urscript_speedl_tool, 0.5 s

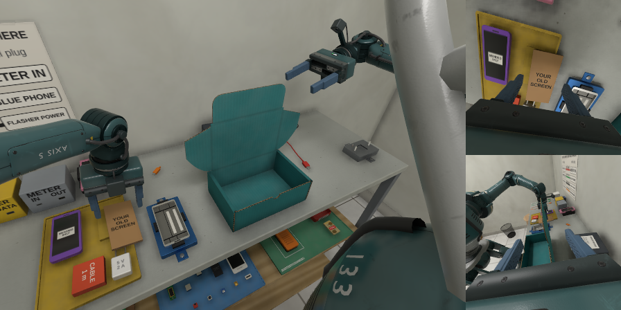R 184 211 579, -84 30 -46, -48 0 88, 84. L -247 438 348, -11 99 -6, 86 13 49, 77. Base. Camera 499, 2 62 78, 100 -4 0

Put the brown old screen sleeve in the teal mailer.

speedl(in_tool([0.000, 0.000, 0.000, 0.00, 0.00, 0.00]), a=5) # right
rq_move(60) # right
speedl(in_tool([-0.019, 0.004, 0.079, 0.08, -0.01, -0.02]), a=5) # left
rq_move(75) # left
set_base([0.000, 0.000, 0.000])
